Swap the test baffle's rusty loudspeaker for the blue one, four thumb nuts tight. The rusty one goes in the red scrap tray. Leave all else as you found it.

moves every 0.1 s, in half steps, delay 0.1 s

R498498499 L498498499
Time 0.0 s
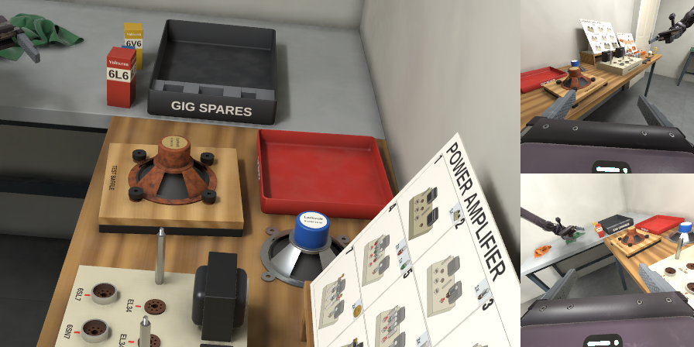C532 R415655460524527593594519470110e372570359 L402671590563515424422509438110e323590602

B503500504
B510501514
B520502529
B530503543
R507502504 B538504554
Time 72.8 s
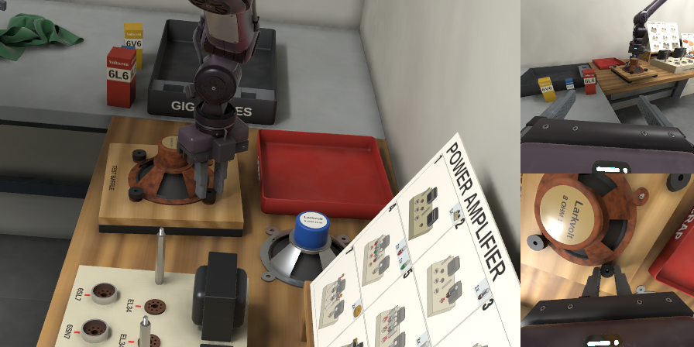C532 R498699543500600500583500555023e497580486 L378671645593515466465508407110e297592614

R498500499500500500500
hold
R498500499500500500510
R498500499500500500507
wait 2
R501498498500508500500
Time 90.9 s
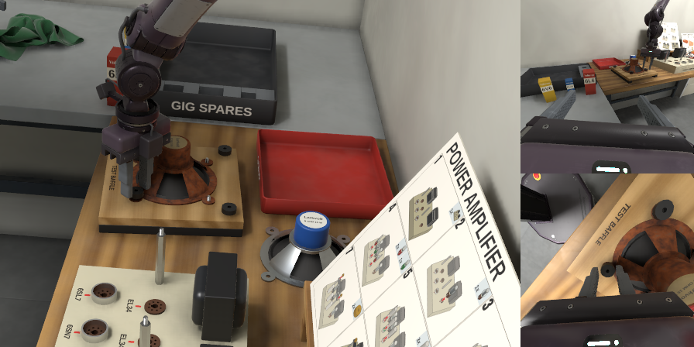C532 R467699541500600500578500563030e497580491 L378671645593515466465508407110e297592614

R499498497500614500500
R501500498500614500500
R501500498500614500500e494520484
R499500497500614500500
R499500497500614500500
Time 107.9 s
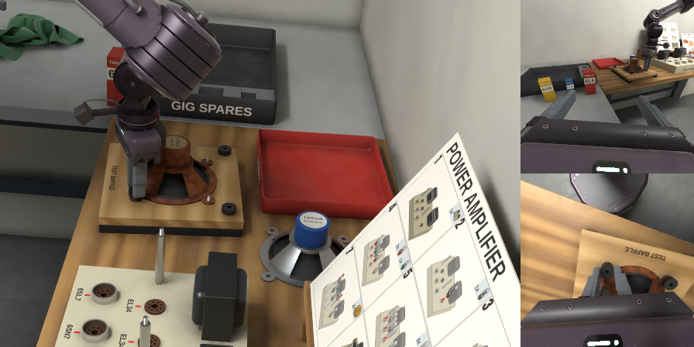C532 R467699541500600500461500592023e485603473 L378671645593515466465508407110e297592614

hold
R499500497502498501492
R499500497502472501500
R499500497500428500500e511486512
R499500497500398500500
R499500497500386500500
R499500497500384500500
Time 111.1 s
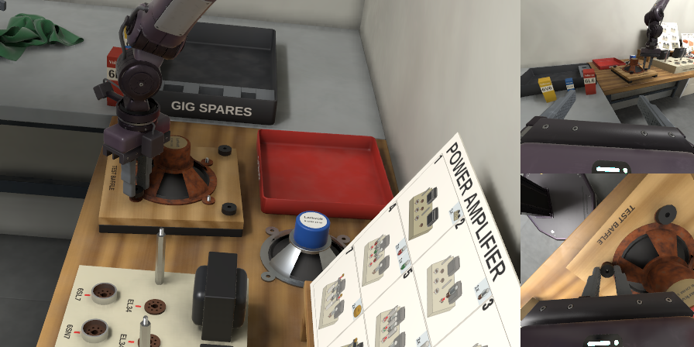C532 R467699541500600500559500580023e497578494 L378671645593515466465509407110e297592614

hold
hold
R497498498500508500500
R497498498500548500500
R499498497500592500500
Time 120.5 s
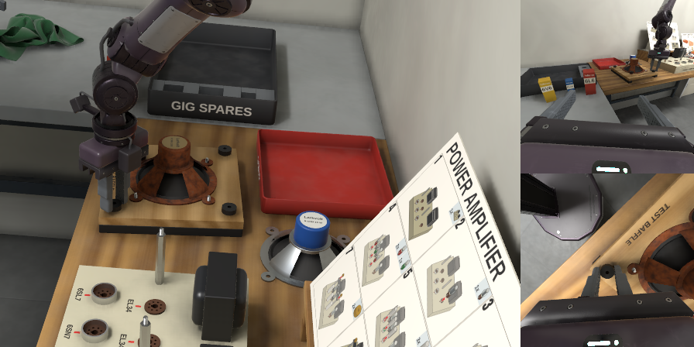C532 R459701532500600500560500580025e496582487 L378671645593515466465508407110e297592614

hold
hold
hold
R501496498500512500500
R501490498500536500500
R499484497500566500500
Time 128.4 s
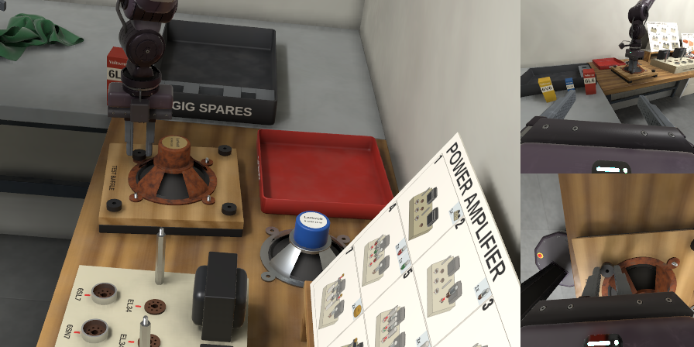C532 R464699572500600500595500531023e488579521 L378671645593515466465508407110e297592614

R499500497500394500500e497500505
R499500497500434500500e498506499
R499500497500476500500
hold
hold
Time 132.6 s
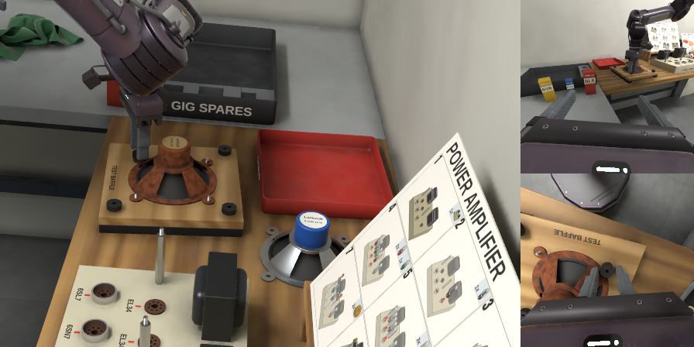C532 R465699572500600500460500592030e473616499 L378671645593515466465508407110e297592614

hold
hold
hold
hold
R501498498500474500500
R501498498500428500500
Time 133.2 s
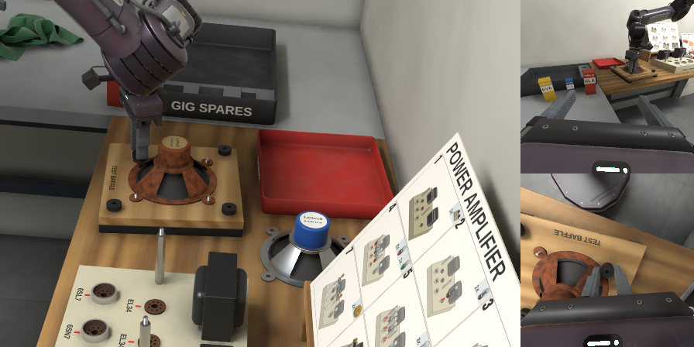C532 R464699572500600500453500588025e474615499 L378671645593515466465508407110e297592614

R501498498500396500500
R501498498500386500500
R501498498500386500500
R501498498500386500500
R499498497500386500500e521472516
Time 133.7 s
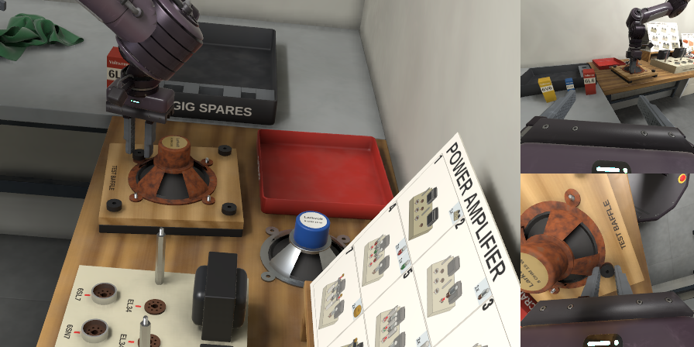C532 R464699572500600500400500504025e479609502 L378671645593515466465508407110e297592614

R499498497500386500500
R499498497500386500500
R499498497500384500500
R499498497500384500500
R499498497500386500500
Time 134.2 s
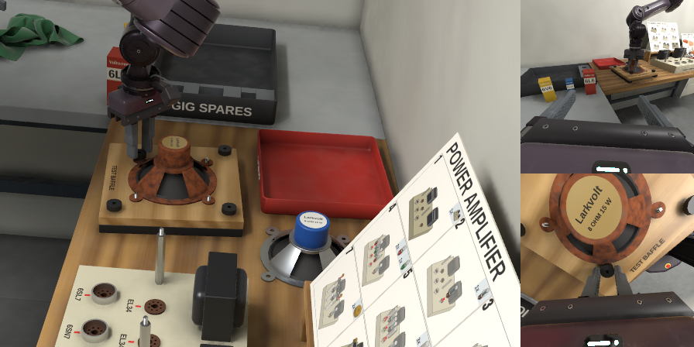C532 R465699572500600500451500413025e484602505 L378671645593515466465508407110e297592614

R499498497500386500500e512470522
R499498497500386500500
R499498497500386500500
R499498497500384500500
R499498497500384500500
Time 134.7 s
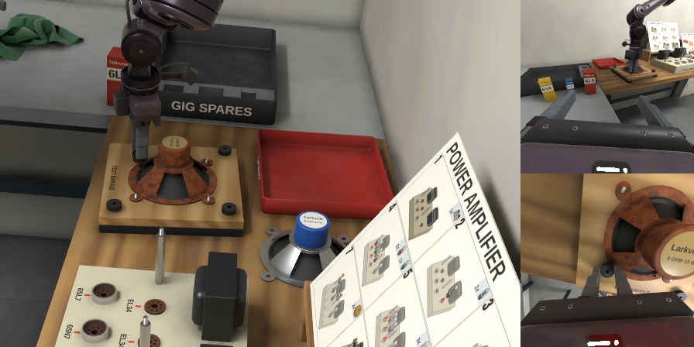C532 R465699572500600500555500416025e487595510 L378671645593515466465508407110e297592614

R499498497500386500500
R499498497500386500500
R499498497500386500500e504466531
R499498497500386500500
R499498497500386500500
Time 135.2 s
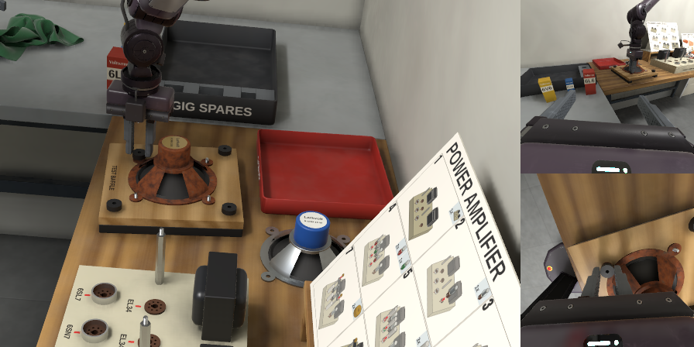C532 R464699572500600500600500509025e489586516 L378671645593515466465508407110e297592614

R499498497501386498500
R499498497501384498500
R501498498500412500500
R499498497500458500500
hold
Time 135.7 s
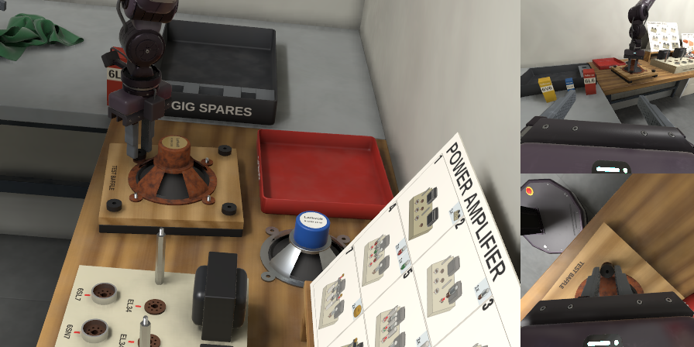C532 R464699572500600500560500580025e488579521 L378671645593515466465508407110e297592614

hold
R499498497500500500510
R499498497500500500506
hold
hold
hold
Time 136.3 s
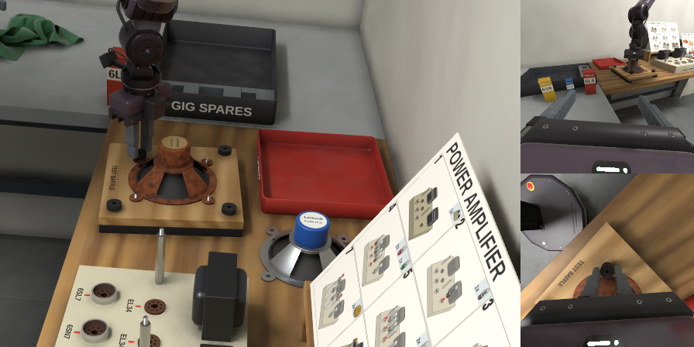C532 R464699572500600500559500581031e488579521 L378671645593515466465508407110e297592614

hold
R502500497501508498500
R501498498501548498500
R499496497500592500500
R500496496500612500500
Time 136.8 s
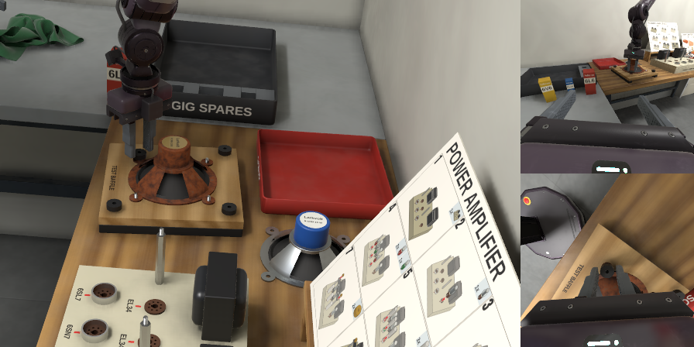C532 R464698572500600500584500555031e489582519 L378671645593515466465508407110e297592614

R500498496500614500500
R502500497500614500500
R501500498502614501500e496526483
R499498497502614501500
R499498497500614500500
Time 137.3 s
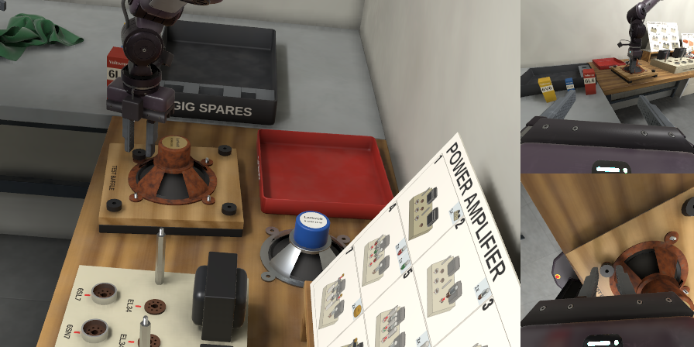C532 R465698572500600500587500451031e488590512 L378671645593515466465508407110e297592614

R499500497500616500500
R499500497500614500500
R499500497500614500500
R499498497500614500500
R499498497501614498500
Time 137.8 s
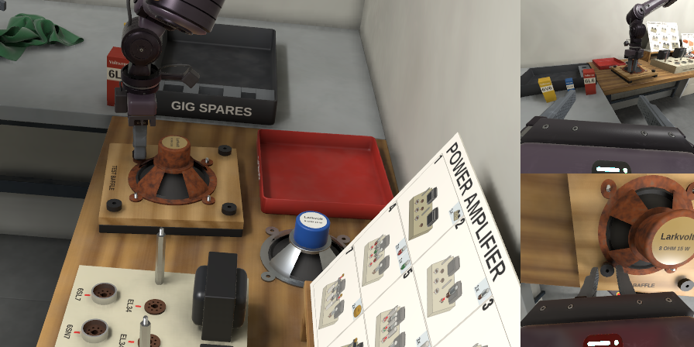C532 R464698572500600500497500400031e486599507 L378671645593515466465508407110e297592614

R501500498501614498500
R499500497500614500500e485522493
R499498497500614500500
R499498497500614500500
R499500497502616501500
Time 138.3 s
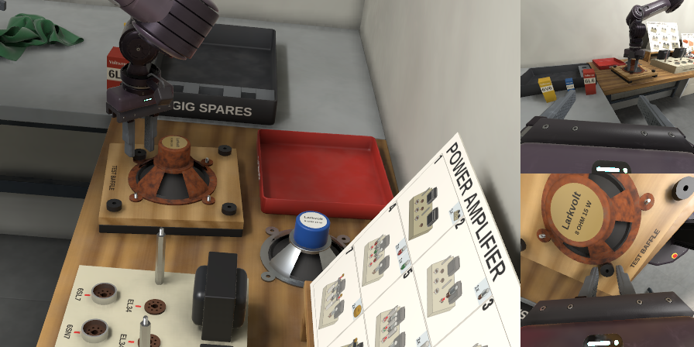C532 R464698572500600500410500457031e482606503 L378671645593515466465508407110e297592614

R501500498502614501500
R501500498500614500500
R499500497500614500500
R499500497500614500500e482520495
R499500497500614500500
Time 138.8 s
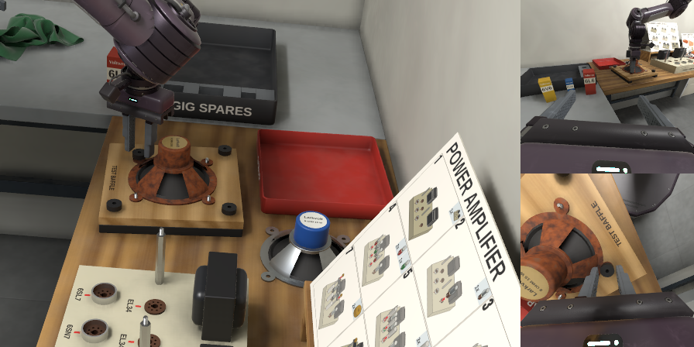C532 R464699572500600500420500560031e477613500 L378671645593515466465508407110e297592614

R501502498501606498500
R499502497500566500500
R499498497500524500500
hold
hold
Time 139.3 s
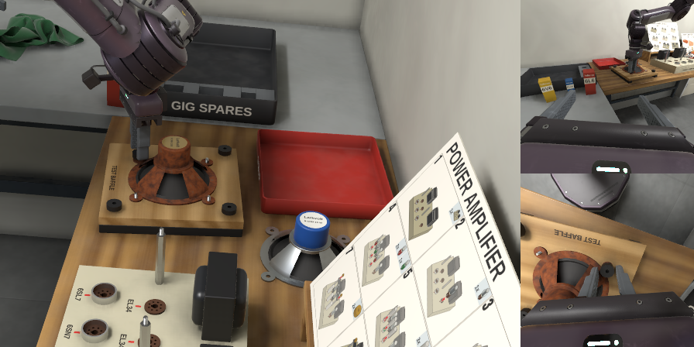C532 R465699572500600500461501592031e473616499 L378671645593515466465508407110e297592614

R499500497502498501486
R499502497
hold
R499500497500492500500
R499498497500452500500
R501498498500408500500
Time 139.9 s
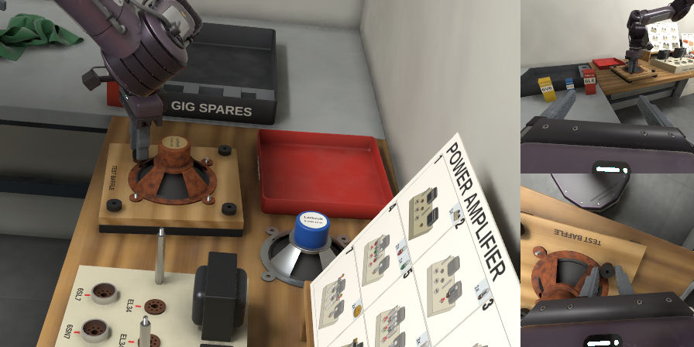C532 R464699572500600500453500588025e474615499 L378671645593515466465509407110e297592614

R501498498500388500500
R501498498500386500500e525472516
R501498498500386500490
R501498498501386498500
R501498498501386498500
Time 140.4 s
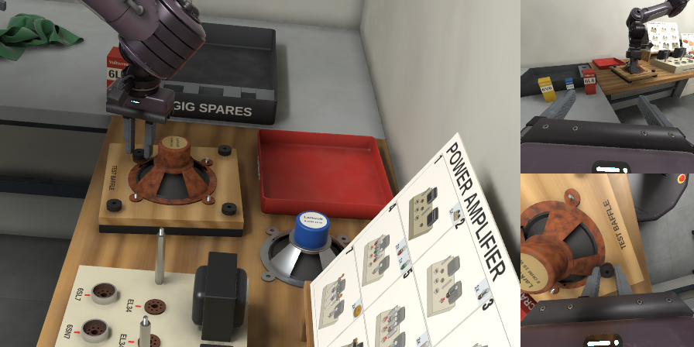C532 R464699572500600500400500504024e480608502 L378671645593515466465509407110e297592614

R499498497500386500500
R499498497500386500500
R499498497500386500500e515470521
R499498497500386500500
R499498497500384500500
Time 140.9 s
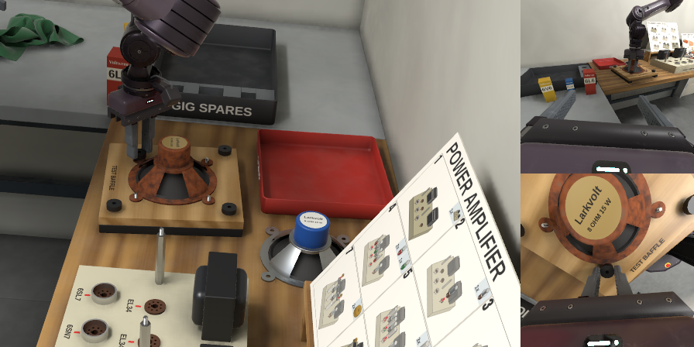C532 R465699572500600500450500413024e485601506 L378671645593515466465508407110e297592614

R499498497500384500500
R499498497500386500500
R499498497500386500500
R499498497500386500500e507468526
R499498497500386500500
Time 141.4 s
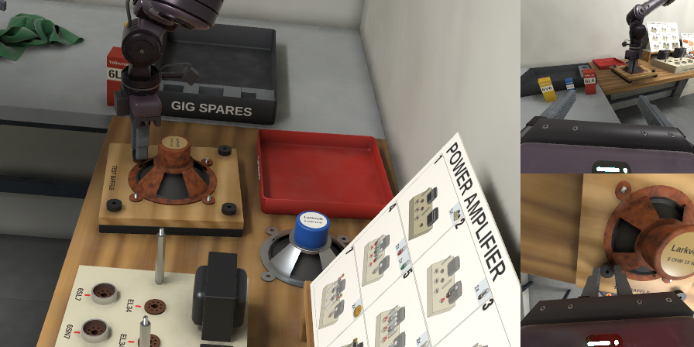C532 R465699572500600500554500416024e487593511 L378671645593515466465508407110e297592614

R499498497500384500500
R499498497500384500500
R499498497500386500500
R499498497500386500500
R499498497500386500500
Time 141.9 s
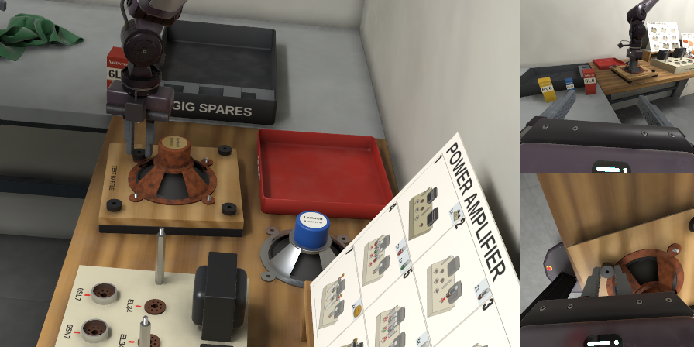C532 R464699572500600500600500509024e488585517 L378671645593515466465508407110e297592614

R499498497500386500500
R499498497500394500500e495464535
R500498496500434500500
R500498496500476500500
hold
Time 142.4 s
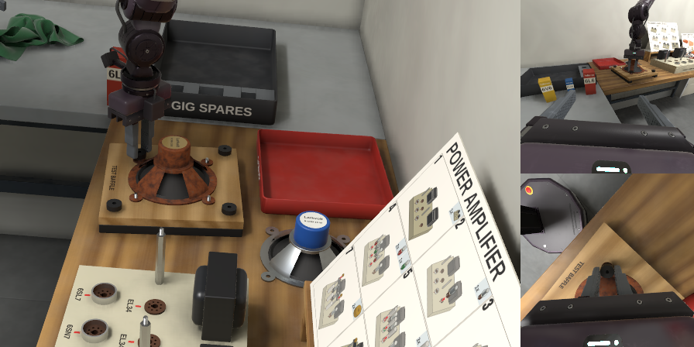C532 R464699572500600500560500580024e488578522 L378671645593515466465508407110e297592614

hold
R500498496500502500510
R499498497500500500506
R499498497500500500500
hold
hold
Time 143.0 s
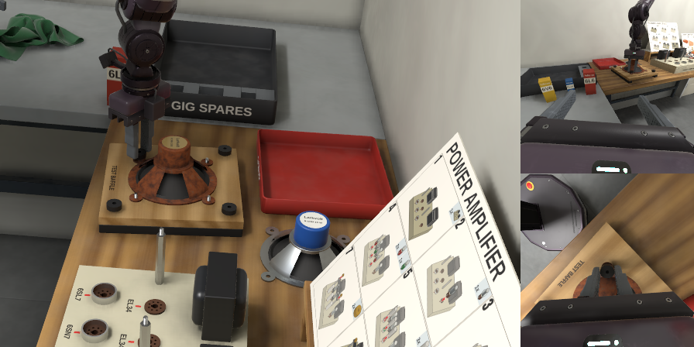C532 R464699572500600500559500581034e488578522 L378671645593515466465508407110e297592614

hold
R501498498500508500500
R501498498500548500500
R502498497500592500500
R500498496500612500500
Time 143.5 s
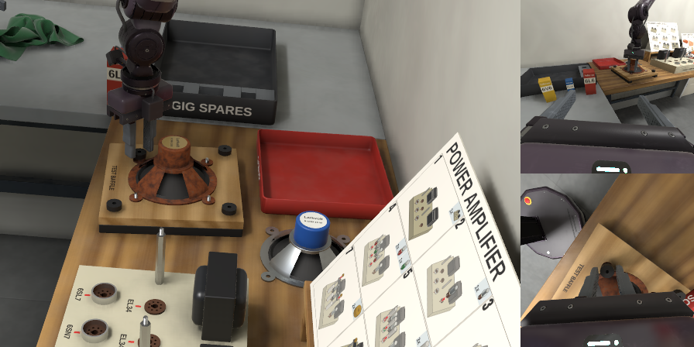C532 R464699572500600500584500555030e489581519 L378671645593515466465508407110e297592614

R500498496501614498500
R499498497501614498500
R501498498502614501500
R500500500502614501500
R499500497500614500500
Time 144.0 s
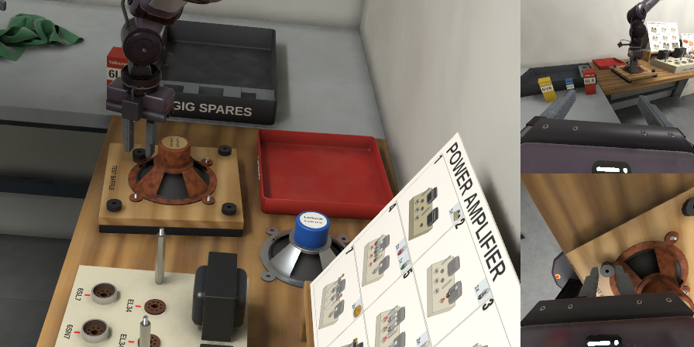C532 R465698572500600500587500451030e488590512 L378671645593515466465508407110e297592614

R499500497500614500500
R499498497500616500500
R499498497500614500500e490524489
R499500497500614500500
R501500498501614498500
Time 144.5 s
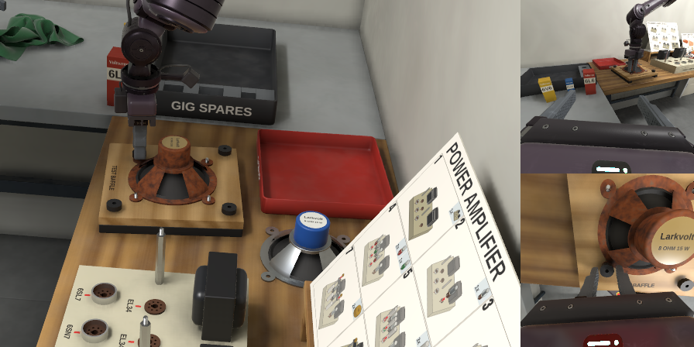C532 R464698572500600500497500400030e486598507 L378671645593515466465508407110e297592614

R499500497500614500500
R499498497500614500500
R499498497500614500500
R499498497500616500500
R499500497500616500500e485520493
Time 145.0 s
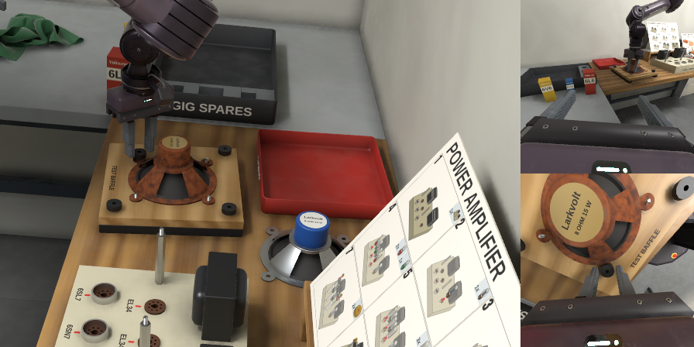C532 R464698572500600500410500457030e482606503 L378671645593515466465508407110e297592614

R499500497501614498500
R500498500501614498500
R499500497502614501500
R500502496502614501500
R499502497500614500500
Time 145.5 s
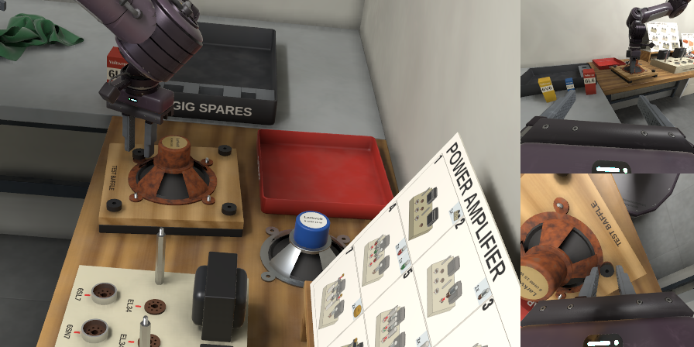C532 R465699572500600500420500560030e477612500 L378671645593515466465508407110e297592614

R499502497500606500500
R499500497500566500500
R499498497500524500500
R501498498
hold
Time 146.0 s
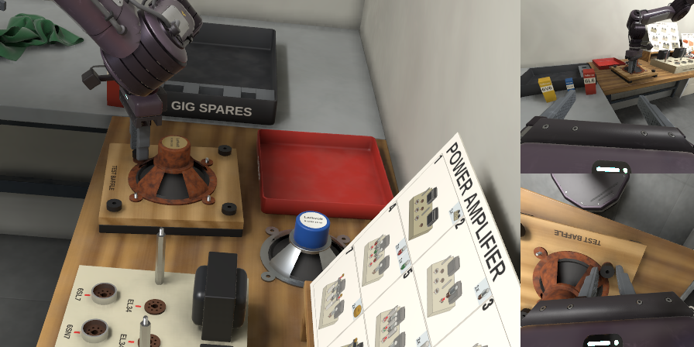C532 R465699572500600500461500592030e473616499 L378671645593515466465508407110e297592614

R499500497500498500486
hold
hold
hold
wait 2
R501498498502492501492
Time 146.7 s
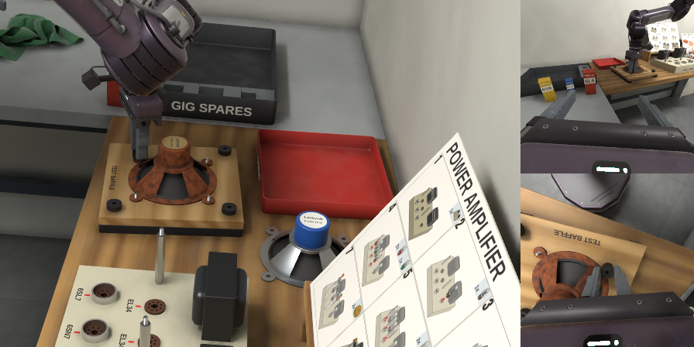C532 R464699572500600500460500592023e473616499 L378671645593515466465508407110e297592614

R501498498502452501500e515484507
R501498498501408498500
R501498498500390500500
R501498498500386500500
R501498498500386500500
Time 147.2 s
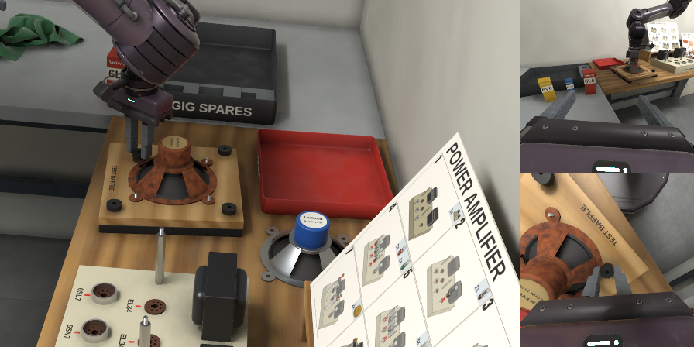C532 R464699572500600500407500536023e478611501 L378671645593515466465508407110e297592614

R501498498500386500500
R501498498500386500500
R499498497500386500500e520470517
R499498497500384500500
R499498497500384500500
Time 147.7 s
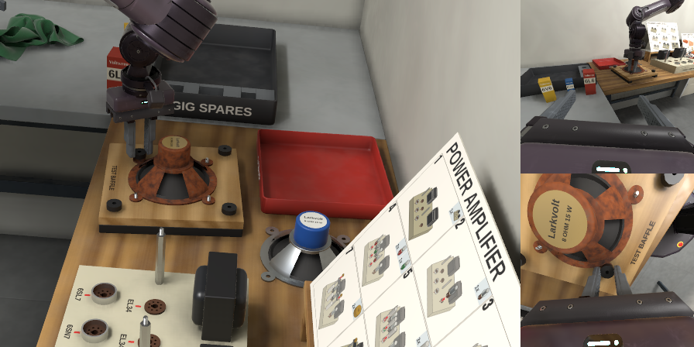C532 R465699572500600500425500433023e483603504 L378671645593515466465508407110e297592614

R499498497500386500500
R499498497500386500500
R499498497500384500500
R499498497500386500500
R499498497500386500500e510468525
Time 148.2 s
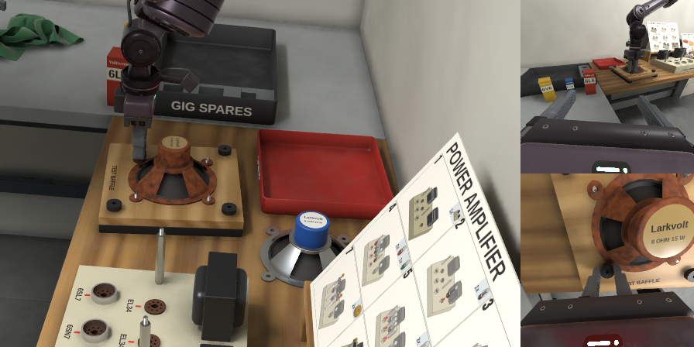C532 R465699572500600500524500403023e486597508 L378671645593515466465508407110e297592614

R499498497500386500500
R499498497500386500500
R499498497500386500500
R499498497500384500500
R499498497500384500500
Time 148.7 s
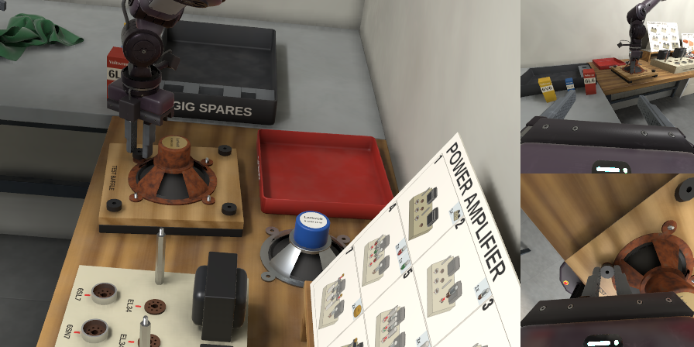C532 R464699572500600500597500477023e488588514 L378671645593515466465508407110e297592614

R499498497500386500500
R499498497500386500500
R499498497501386498500e496466533
R499498497501394498500
R499498497500434500500
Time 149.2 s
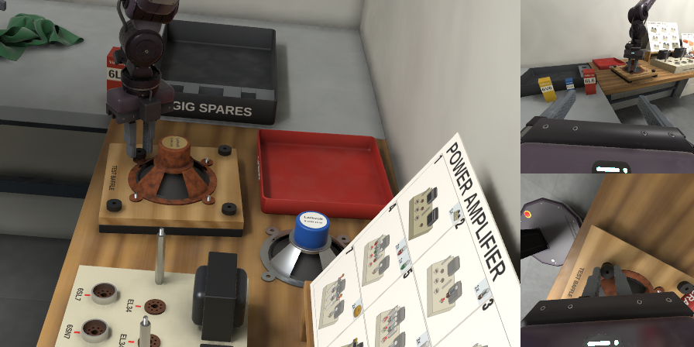C532 R464699572500600500567500574023e488579521 L378671645593515466465508407110e297592614

R501498498500476500500
hold
hold
R502498497500502500510
R501498498500502500507
hold
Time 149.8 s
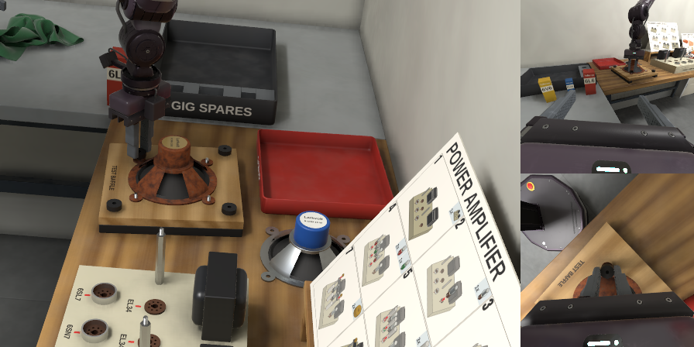C532 R464699572500600500559500580023e488578522 L378671645593515466465508407110e297592614

hold
hold
hold
R499498494500508500500
R499498494500548500500
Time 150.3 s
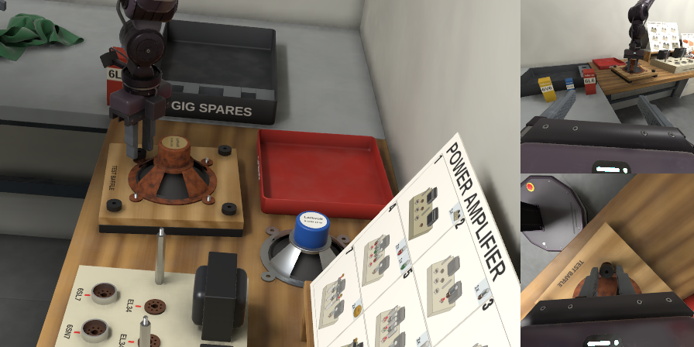C532 R465699572500600500560500580030e488579522 L378671645593515466465508407110e297592614

R499498497500590500500
R501498498501610498500
R502498497501614498500
R499498497500614500500
R499500497500616500500
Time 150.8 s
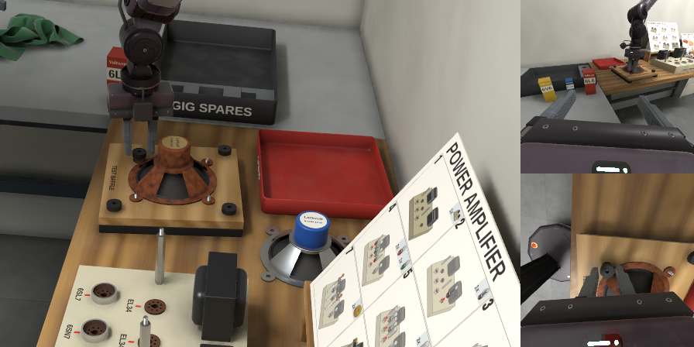C532 R465698572501600500600499503030e489587515 L378671645593515466465508407110e297592614

R499500497500614500500e494530484
R499500497502614501500
R499498497503614499500
R499498497500614500500
R501498498500614500500e489524491
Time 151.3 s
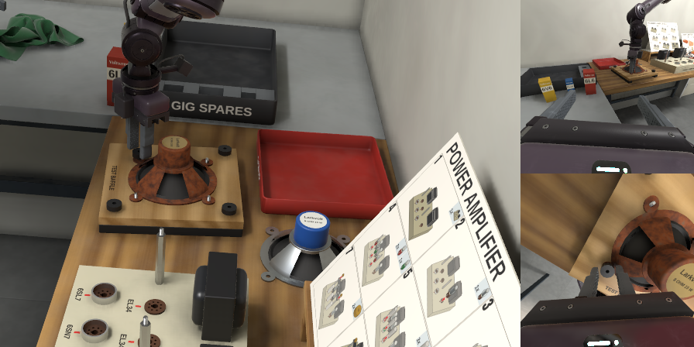C532 R464698572500600500549500413030e487595509 L378671645593515466465508407110e297592614

R501500498500614500500
R499500497500614500500
R499500497500614500500
R499498497500616500500
R499498497500616500500
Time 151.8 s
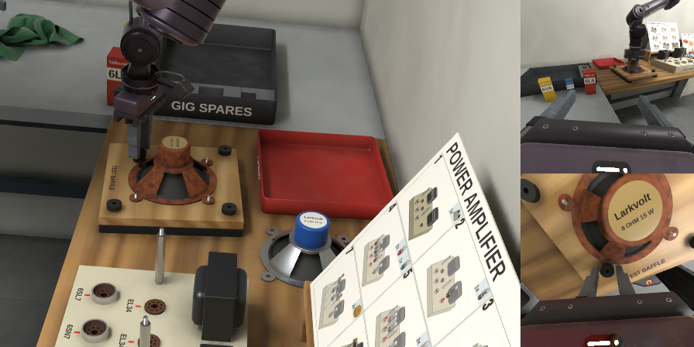C532 R465698572500600500445500416030e484603505 L378671645593515466465508407110e297592614

R499500497501614498500e487522491
R499500497501614498500
R499498497502614501500
R499498497502614501500
R501500498500614500500
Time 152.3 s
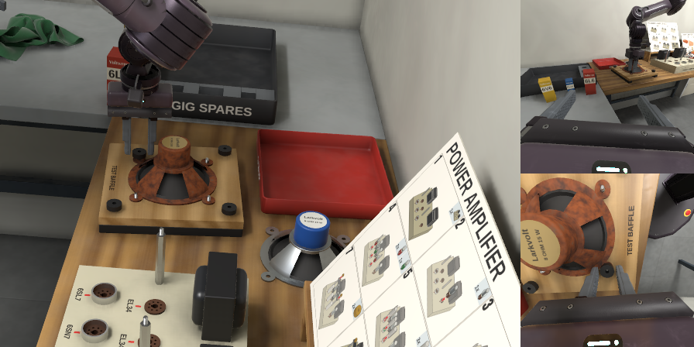C532 R464698572500600500401500510030e479609501 L378671645593515466465508407110e297592614

R499502497500614500500
R499502497500614500500e482520495
R499502497500606500500
R501500498500566500500
R499500497502522501500
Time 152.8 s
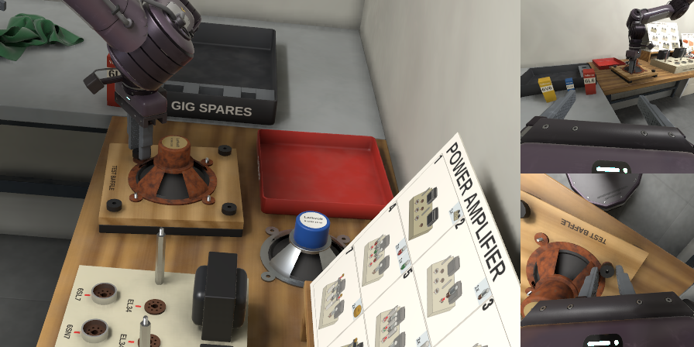C532 R464699572500600500456501590030e474615499 L378671645593515466465508407110e297592614

hold
R499498497500500500500
hold
hold
R499500497500500500486
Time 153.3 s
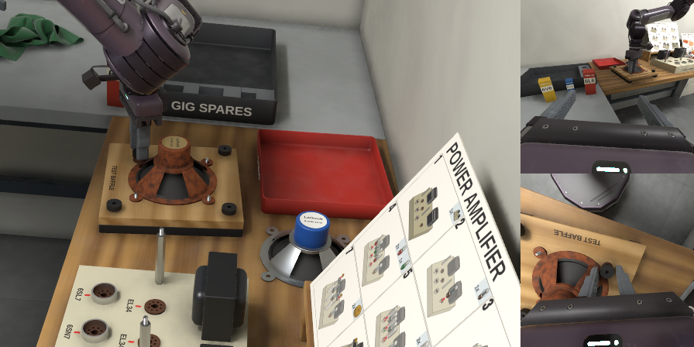C532 R464699572500600500460500592030e474615499 L378671645593515466465508407110e297592614

hold
hold
hold
R501498498
R501498498
hold
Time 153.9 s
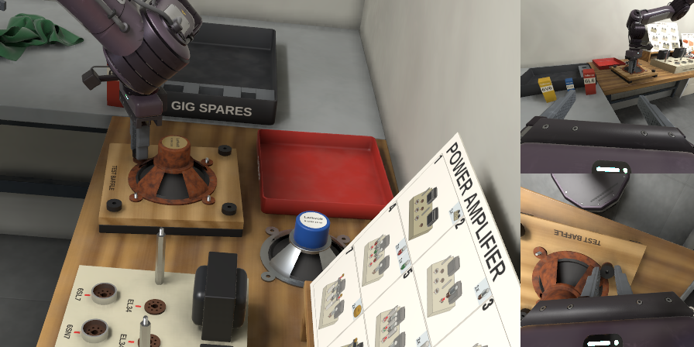C532 R464699572500600500460500592025e474615499 L378671645593515466465508407110e297592614

hold
R501498498501492498500
R501498498501450498500
R501498498502408501500
R501498498500390500500
R501498498500386500500
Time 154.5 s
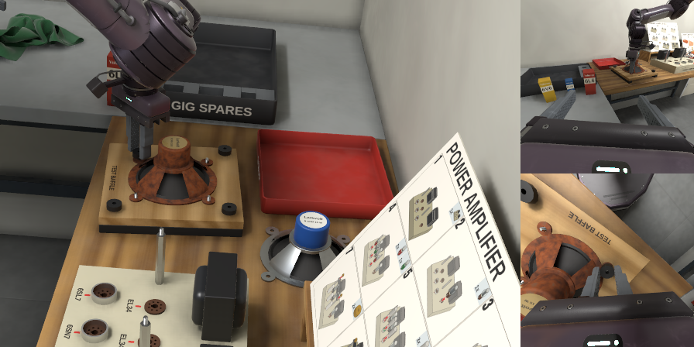C532 R464699572500600500416500555025e477612500 L378671645593515466465509407110e297592614

R501498498500386500500
R501498498500386500500e521470518
R501498498500386500500
R501498498500384500500
R501498498500386500500
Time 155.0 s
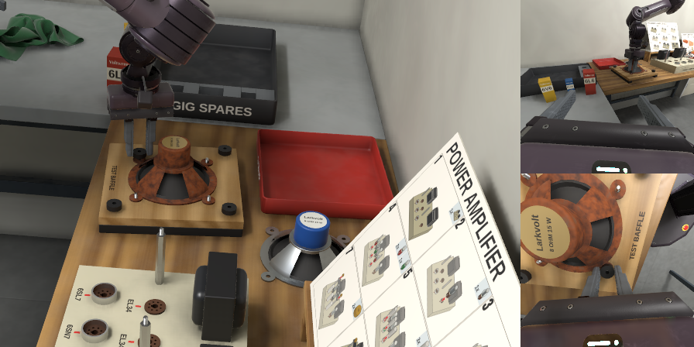C532 R465699572500600500413500451025e483605504 L378671645593515466465509407110e297592614

R501498498500386500500
R501498498500386500500
R499498497500384500500
R499498497500384500500e511470524
R499498497500386500500
